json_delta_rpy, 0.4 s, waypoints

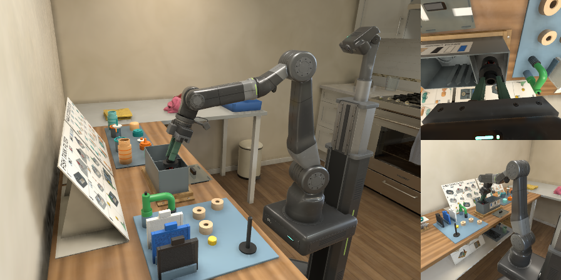R 564 -188 157, 38 -2 -93, 6 100 0, 24. Base. Camera 908 745 573, -45 -83 -34, -88 47 3

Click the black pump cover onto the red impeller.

{"arm": {"position": {"x": 0.5, "y": 0.5, "z": -21.8}, "grip": 0.00}, "base": {"forward": -0.1, "left": 0.0, "turn_left": 0.0}}
